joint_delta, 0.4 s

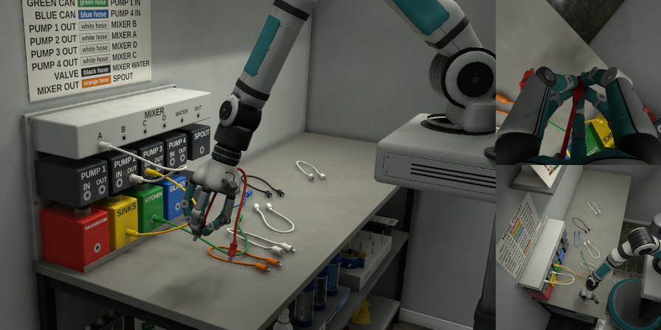R joints -27 37 119 58 11 -19, 502 271 160, 19 28 -94, 97 -19 14, 10, tips 0 -14 143, 18 -4 145, 6 11 143, -7 10 142, -11 -6 142. Torso joints 878. Base. Camera -115 1213 641, 46 -84 -29, -87 -49 3

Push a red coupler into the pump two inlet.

R411561447490221595498t500519487i467509474m485475477r516478479l525512479 B500500500
